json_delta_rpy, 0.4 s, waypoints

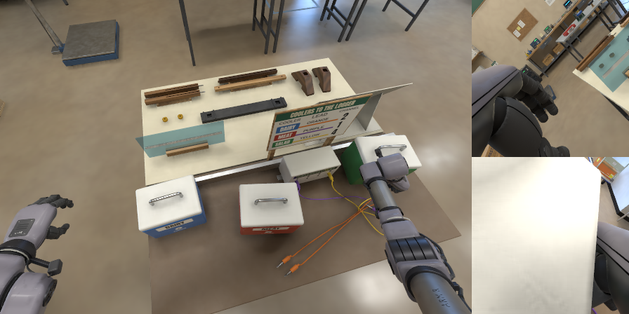R 396 -691 839, 3 6 -100, -24 -97 -7, 5, tips 14 38 124, 22 60 126, 5 58 125, -12 43 56, -28 40 51. L 488 394 1074, 38 8 -92, -92 17 -36, 40, tips 15 -19 124, 23 -75 126, 5 -74 125, -13 -75 122, -34 -75 110. Base. Head -15 60. Camera 223 -17 1659, 48 -13 -87, -26 -97 0

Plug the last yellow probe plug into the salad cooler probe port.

{"right": {"position": {"x": 15.5, "y": 1.0, "z": 5.6}, "rotation": {"roll": 0.0, "pitch": -0.7, "yaw": 0.4}, "grip": 0.00, "thumb": {"thumb_x": 6.3, "thumb_y": 36.5, "thumb_z": -20.3}, "index": {"index_x": -2.0, "index_y": -22.1, "index_z": -9.8}, "middle": {"middle_x": 0.0, "middle_y": -17.9, "middle_z": -9.7}, "ring": {"ring_x": 0.0, "ring_y": 0.0, "ring_z": -0.1}, "little": {"little_x": 0.0, "little_y": 0.0, "little_z": -0.1}}, "left": {"position": {"x": 2.0, "y": 0.1, "z": 0.6}, "rotation": {"roll": 0.0, "pitch": -0.1, "yaw": 0.0}, "thumb": {"thumb_x": 0.3, "thumb_y": -0.3, "thumb_z": -0.1}, "index": {"index_x": 0.2, "index_y": 0.7, "index_z": 0.2}, "middle": {"middle_x": 0.0, "middle_y": 0.4, "middle_z": -0.5}, "ring": {"ring_x": -0.3, "ring_y": 0.4, "ring_z": 0.0}, "little": {"little_x": -0.4, "little_y": -0.2, "little_z": -0.1}}, "base": {"forward": -0.1, "left": 0.0, "turn_left": 0.0}}
